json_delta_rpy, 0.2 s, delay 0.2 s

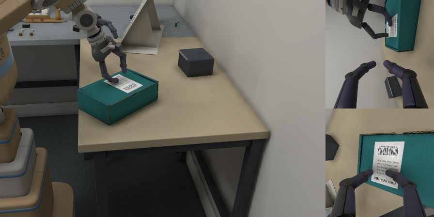R 468 -9 96, 44 12 -89, -64 -65 -40, 28, tips 0 -23 146, 0 21 146. L 458 144 164, 61 -75 -24, -15 19 -97, 16, tips 0 17 146, 0 -16 146. Base. Camera 408 -1116 636, 16 84 -52, 99 -16 5

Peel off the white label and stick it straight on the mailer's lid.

{"right": {"position": {"x": -9.0, "y": -7.9, "z": -5.2}, "grip": 0.24, "index": {"index_x": 0.0, "index_y": -2.3, "index_z": -1.4}}, "left": {"position": {"x": -0.7, "y": -0.7, "z": 0.4}}}
